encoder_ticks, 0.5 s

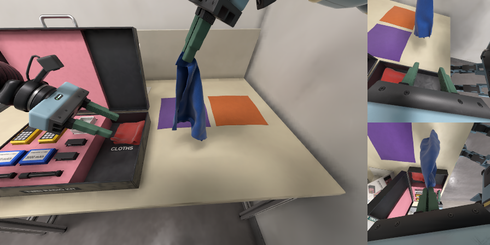R joints 145 19 -74 78 120 -93 138, 500 -9 340, -3 43 -90, -93 -33 -13, 2. L joints 116 71 -69 120 126 -64 -40, 440 193 192, 7 -76 -64, -100 -7 -1, 49. Torso joints 338. Base. Head 0 45. Camera 218 0 421, 71 0 -71, 0 -100 0
3693,2268,1207,2939,3408,986,3618,2,3369,2856,1260,3414,3482,1324,1593,49,338,0,0,2048,2048,2561

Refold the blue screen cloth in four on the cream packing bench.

3700,2277,1198,2950,3393,1002,3676,1,3347,2849,1246,3475,3385,1474,1715,47,338,0,0,2048,2048,2561
